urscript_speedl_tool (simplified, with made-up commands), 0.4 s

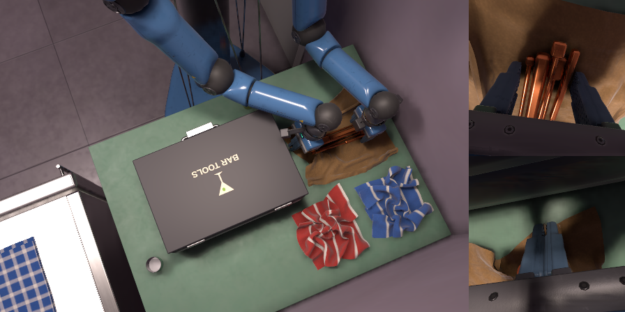R 189 1320 337, -27 96 -11, -39 0 92, 4. L 397 1320 391, 0 100 0, 40 0 -92, 61. Base. Camera 1339, 0 97 22, 100 0 0

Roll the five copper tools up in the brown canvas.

right: speedl(in_tool([0.000, 0.000, 0.000, 0.00, 0.00, 0.00]), a=5)
right: rq_move(209)
left: speedl(in_tool([0.000, 0.001, 0.000, 0.00, 0.00, 0.00]), a=5)
left: rq_move(76)
set_base([0.000, 0.000, 0.000])
